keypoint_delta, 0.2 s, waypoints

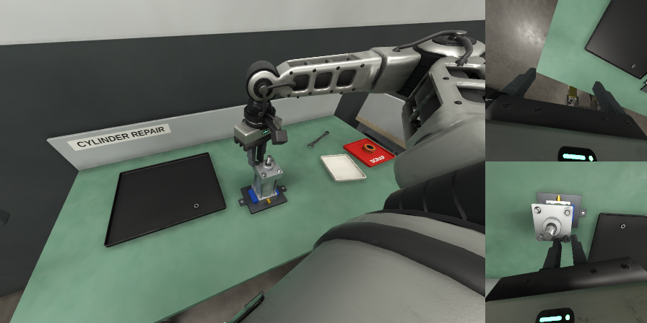R 38 320 328, 0 100 0, -80 0 -60, 20. L -408 223 77, 0 100 0, 84 0 54, 110. Base. Head -33 45. Camera 475, 0 71 71, 100 0 0

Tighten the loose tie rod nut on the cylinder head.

R499501498485500512515500488 L501500501 B500500500 E501500
